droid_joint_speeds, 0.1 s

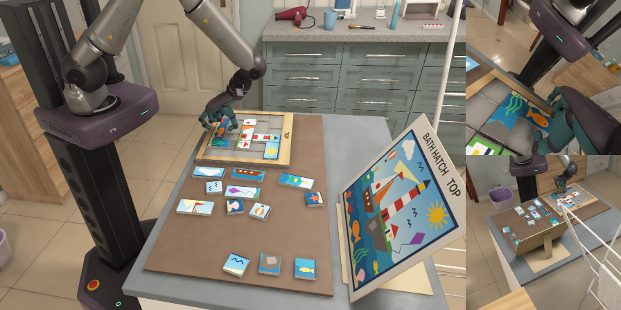R joints -30 46 12 97 2 73 -163, 321 237 33, 0 0 -100, -92 -38 0, 36, tips 15 12 112, 15 81 112, 7 44 67, -10 41 59, -22 40 53. Torso joints 717. Camera 883 -477 579, -48 66 -58, 83 55 -5

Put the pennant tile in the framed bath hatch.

[0.57, -0.22, -0.18, 0.22, 0.29, -0.05, 0.04, 0.61, 0.005, -0.010, 0.011, 0.000, 0.000, 0.000, 0.000, -0.006, 0.029, 0.000, 0.000, 0.000, 0.000, 0.000, 0.000, 0.000]
